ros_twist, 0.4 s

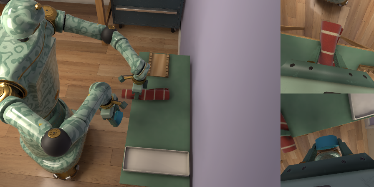R 506 -133 70, 25 0 -97, -1 -100 0, 65. L 579 51 18, -7 1 -100, 1 100 0, 41. Base. Camera 688 -717 1133, -7 57 -82, 99 12 0

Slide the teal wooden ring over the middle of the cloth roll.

right_twist: {linear: {x: -0.037, y: 0.071, z: -0.019}, angular: {x: 0.02, y: -0.27, z: 0.09}}
right_gripper: {position: 0.055}
left_twist: {linear: {x: 0.001, y: -0.001, z: -0.001}, angular: {x: 0.00, y: 0.00, z: 0.00}}
left_gripper: {position: 0.041}
cmd_vel: {linear: {x: 0.000, y: 0.000}, angular: {z: 0.000}}
